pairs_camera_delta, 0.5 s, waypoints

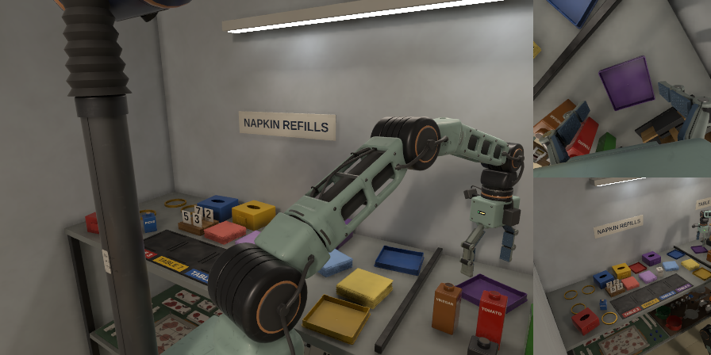R 543 222 923, 3 97 26, 89 -14 43, 138. Base. Camera 562, -3 -96 -27

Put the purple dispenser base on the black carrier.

position x=+20 y=+47 z=+17 rotation rx=+0.4 ry=-3.0 rz=-1.1
